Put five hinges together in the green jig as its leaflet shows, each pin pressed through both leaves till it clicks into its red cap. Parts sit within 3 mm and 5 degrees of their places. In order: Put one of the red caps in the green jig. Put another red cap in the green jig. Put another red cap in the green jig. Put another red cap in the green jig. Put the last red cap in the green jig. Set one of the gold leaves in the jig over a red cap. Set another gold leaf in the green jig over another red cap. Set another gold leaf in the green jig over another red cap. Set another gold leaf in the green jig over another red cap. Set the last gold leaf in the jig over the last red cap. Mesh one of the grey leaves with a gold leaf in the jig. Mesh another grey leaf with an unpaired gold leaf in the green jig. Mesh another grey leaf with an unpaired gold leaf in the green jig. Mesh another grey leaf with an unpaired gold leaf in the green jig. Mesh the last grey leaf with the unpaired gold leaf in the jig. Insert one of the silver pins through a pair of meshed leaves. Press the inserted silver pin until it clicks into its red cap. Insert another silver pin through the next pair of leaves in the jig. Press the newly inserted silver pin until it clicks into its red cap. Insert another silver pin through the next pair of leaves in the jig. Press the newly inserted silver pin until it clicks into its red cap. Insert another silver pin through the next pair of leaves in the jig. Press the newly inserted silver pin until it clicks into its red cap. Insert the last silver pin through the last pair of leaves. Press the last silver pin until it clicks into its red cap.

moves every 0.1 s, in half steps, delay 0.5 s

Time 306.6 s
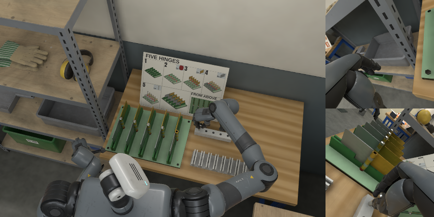C560 R535864434499600500404499527001t517537623i524554624m506554625r487540563e580795347 L399872405499600499546500411096t517513622i529394623m506393625r482393621e377836301

R491438496t499505499
R476424491r500501499e512466496
R458418486t500506498i500497499m500496498e511460498
R448420485t500507498m500495498r500501499
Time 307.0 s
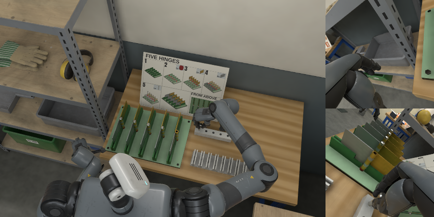C560 R535864434499600500404499527001t517537623i524554625m506554625r487540560e580795347 L399872405499600499546500411096t517513622i529394623m506393625r482393621e377836301

R444430483r500501498
R439458481i500496499
R434480482
R448496485
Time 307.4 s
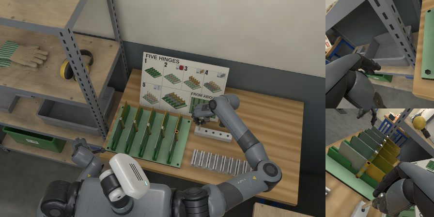C560 R533851433499600500404499527000t516537623i524554624m506554625r487541559e583789345 L399872405499600499546500411096t517513622i529394623m506393625r482393621e377836301

R467498490
R485500494
R494500498500500500500
hold
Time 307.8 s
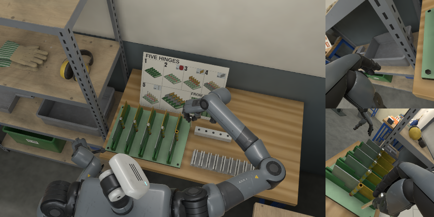C560 R522837430499600500404499527000t516537623i524554624m506554625r486543557e584784346 L399872405499600499546500411096t517513622i529394623m506393625r482393621e377836301

hold
R491502495502500501500
R481504488503500503500
R476506484505500504500
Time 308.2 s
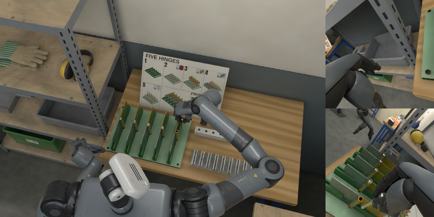C560 R512836427499600500404499527000t516537623i524553625m506554625r486543557e583785347 L399872405499600499546500411096t517513622i529394623m506393625r482393621e377836301

R475506486506500502500
R483508494504500501500
R493510502
R496512505
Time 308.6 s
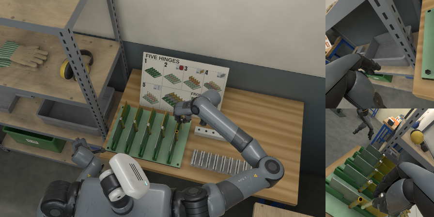C560 R512836426499600500404499527000t516537623i524553625m506554625r486543557e583785347 L399872405499600499546500411096t517513622i529394623m506393625r482393621e377836301

R496510505
R499510502
R500512500
R501508498
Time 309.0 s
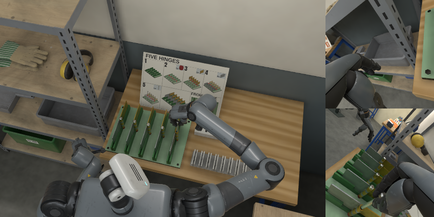C560 R507837424497600504404496527000t516537623i524553625m506554625r486543557e583786346 L399872405499600499546500411096t517513622i529394623m506393625r482393621e377836301

hold
hold
hold
R500510500
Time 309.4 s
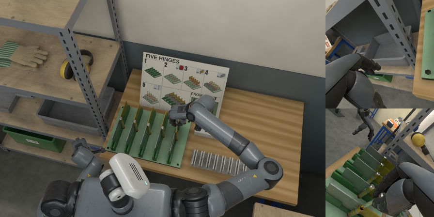C560 R506840425497600504404496527000t516537623i524553625m506554625r486543557e583788346 L399872405499600499546500411096t517513622i529394623m506393625r482393621e377836301

R500524500
R500534500
R500540500e497510501
R500542500
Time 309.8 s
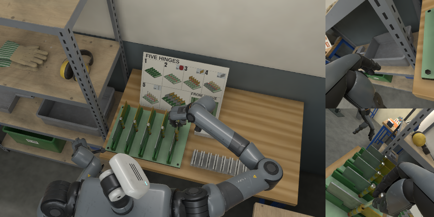C560 R506841425497600504404496527000t516537623i524553625m506554625r486543557e583788346 L399872405499600499546500411096t517513622i529394623m506393625r482393621e377836301

R501542498
R501536498
R500528500
R500514500
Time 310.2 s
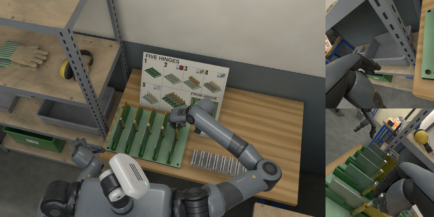C560 R506847425497600503404496527000t516537623i524553625m506554625r486543557e582790346 L399872405499600499546500411096t517513622i529394623m506393625r482393621e377836301

hold
hold
Rt500505498i500498499m500496498
R500500500t500502499i500499499m500499499
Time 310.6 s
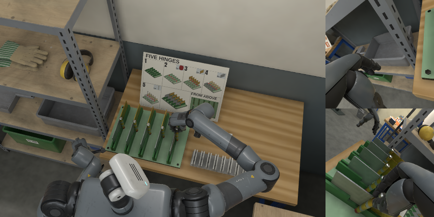C560 R506856424497600504404496527000t516537623i524553625m506554625r486543557e581793346 L399872405499600499546500411096t517513622i529394623m506393625r482393621e377836301

Rt500499500i500501500m500501500
Rt500499500m500502500
Rt500498500i500502500m500502500
Rt500498500i500503500m500503500
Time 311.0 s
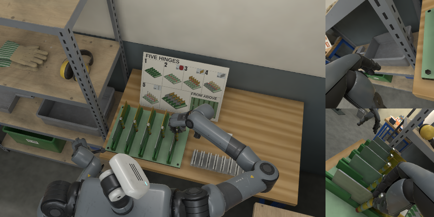C560 R506857424497600504404496527000t516537623i524553625m506554625r486543557e581794346 L399872405499600499546500411096t517513622i529394623m506393625r482393621e377836301

Rt500494500i501508500m500507500r500499502
Rt500490500i501512500m500512499r500499505
Rt501491500i501509500m500511499r500497507
Rt501496500m500506499r500498507
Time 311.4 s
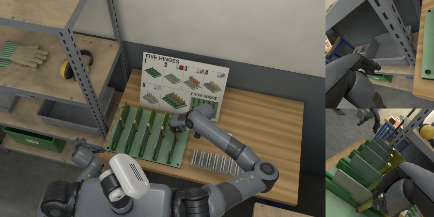C560 R506857424497600504404496527003t516535623i524554625m506556625r486543557e581794346 L399872405499600499546500411096t517513622i529394623m506393625r482393621e377836301

Rt500501500i500501500m500499500r500499505
Rt500503500r500500503
Ri500499500
Rr500500501
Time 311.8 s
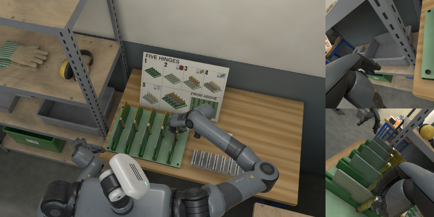C560 R506857424497600504404496527019t516528623i525563624m506564625r487542560e581794346 L399872405499600499546500411096t517513622i529394623m506393625r482393621e377836301

hold
hold
R500494500498500499500
R500486500495500496500
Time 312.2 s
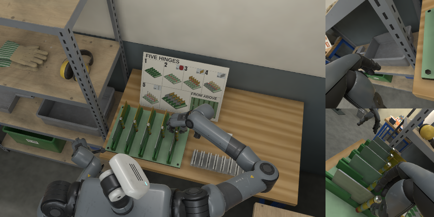C560 R506857424497600504404496527022t517528623i525566624m506566624r487540566e581794346 L399872405499600499546500411096t517513622i529394623m506393625r482393621e377836301

R502484501495500496500
R499486502494500498500
R500490500
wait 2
Rt500502500i500498500m500498500
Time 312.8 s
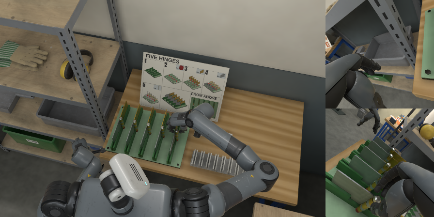C560 R506855424498600502404498527021t517528623i525565624m506565624r487540566e581793347 L399872405499600499546500411096t517513622i529394623m506393625r482393621e377836301

Rt500504500i500496500m500495500
Ri500496500
Rt500504500i500495500m500495500
Rt500504500i500495500m500495500
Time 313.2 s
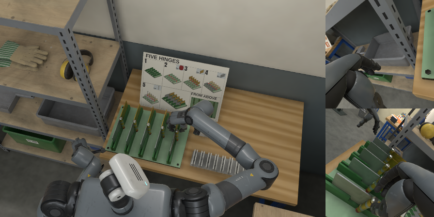C560 R506853424499600500404499527021t517528623i525565624m506565624r487540566e581792348 L399872405499600499546500411096t517513622i529394623m506393625r482393621e377836301

R500500500i500495500m500495500
Rt500504500i500495500m500495500
Rt500504500i500495500m500495500
Rt500504500i500495500m500495500
Rt500504500
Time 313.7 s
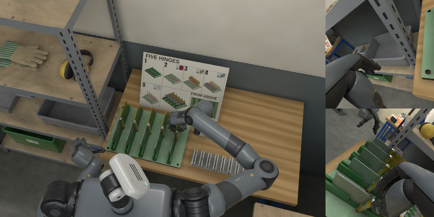C560 R506853424499600500404499527013t517532623i525561625m506561624r487540566e581792348 L399872405499600499546500411096t517513622i529394623m506393625r482393621e377836301

R500500500t500504500
R500506500
R500512500t500504499i500496499m500497499
R500516500t501510496i499493497m500495497r500500497
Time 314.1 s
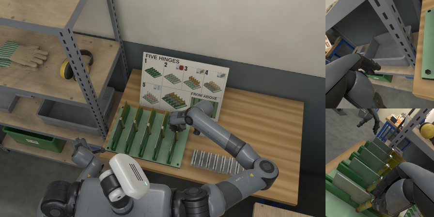C560 R506853424499600500404499527002t517536623i524555625m506555625r487540566e581792348 L399872405499600499546500411096t517513622i529394623m506393625r482393621e377836301

R501520498t501511496m500496498
R503524499t502516494i499491497m500495498r500500497
R503528499t502517493i499491496r500500497
Rm500495498r500500497
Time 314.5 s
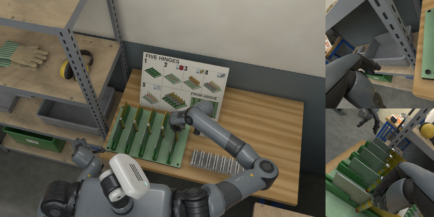C560 R506854425499600500404499527000t517540624i524553625m506551625r487540566e581793348 L399872405499600499546500411096t517513622i529394623m506393625r482393621e377836301

Ri499489496
Rr500500497
hold
Rt502514495i499490496m500496499r500501497
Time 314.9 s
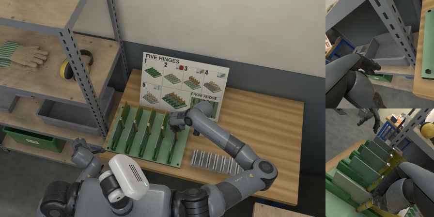C560 R506855425499600501404499527000t517541623i524552625m506547622r487540564e580794348 L399872405499600499546500411096t517513622i529394623m506393625r482393621e377836301

R503516497t501512496i499491497m500497500
R503508497t501510497i499492497m500498500
R503500499t501509497i499493497m500499500r500501499
R502494501t501509497i500497499m500501500r500501499
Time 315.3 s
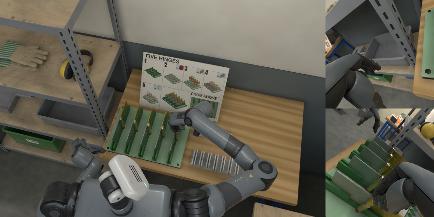C560 R506855425499600501404499527000t517542622i524552625m506546622r487540560e580794348 L399872405499600500546500411096t517513622i529394623m506393625r482393621e377836301

R500494500t501505498i500501500m500505501r500500501
Rt501496499i501509500m500512501r500499505
Rt500489500i501514500m500516501r500499508
R500498500t500488500i501513500m500514501r500499508
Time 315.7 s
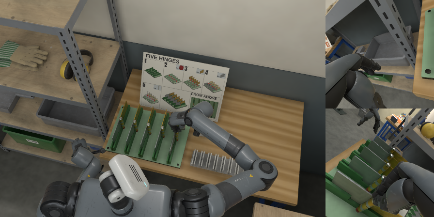C560 R506855425499600500404499527000t517541623i524551625m506546622r487541558e580794348 L399872405499600499546500411096t517513622i529394623m506393625r482393621e377836301

Rt500491501i501510500m500508501
hold
hold
hold
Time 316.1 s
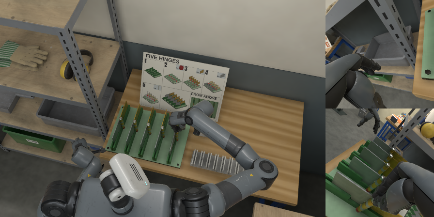C560 R506854425499600500404499527000t517540623i524552625m506551623r487541559e580793348 L399872405499600499546500411096t517513622i529394623m506393625r482393621e377836301

R501506498
R501512498
R498514499
R498514499
